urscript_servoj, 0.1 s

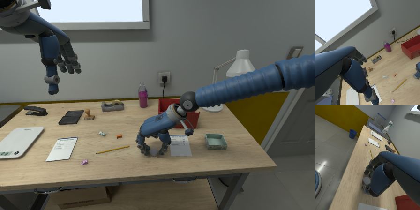R joints 105 31 55 104 -71 -25 -18, 599 -30 32, 0 0 -100, 24 97 0, 47, tips 27 39 197, 42 111 199, 11 112 199, -19 65 106. L joints 166 -20 -21 111 56 -35 -49, 653 292 402, 0 0 -100, -100 0 0, 154, tips 27 17 196, 37 -167 198, 7 -168 200, -22 -169 194. Torso joints 330. Camera 110 -8 614, 84 -7 -55, -8 -100 0
servoj([1.8383, 0.5423, 0.9630, 1.8195, -1.2399, -0.4382, -0.3118]) # right
rq_move(178) # right
set_thumb([0.027, 0.039, 0.197]) # right
set_index([0.042, 0.111, 0.199]) # right
set_middle([0.011, 0.112, 0.199]) # right
set_ring([-0.019, 0.065, 0.106]) # right
servoj([2.9036, -0.3529, -0.3647, 1.9323, 0.9766, -0.6169, -0.8498]) # left
rq_move(0) # left
set_thumb([0.027, 0.017, 0.196]) # left
set_index([0.037, -0.167, 0.198]) # left
set_middle([0.007, -0.168, 0.200]) # left
set_ring([-0.022, -0.169, 0.194]) # left
set_torso([0.330])

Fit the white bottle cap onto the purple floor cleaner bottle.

servoj([1.8341, 0.5373, 0.9538, 1.8172, -1.2489, -0.4235, -0.3085]) # right
rq_move(186) # right
set_thumb([0.027, 0.044, 0.196]) # right
set_index([0.041, 0.107, 0.199]) # right
set_middle([0.011, 0.108, 0.198]) # right
set_ring([-0.019, 0.065, 0.105]) # right
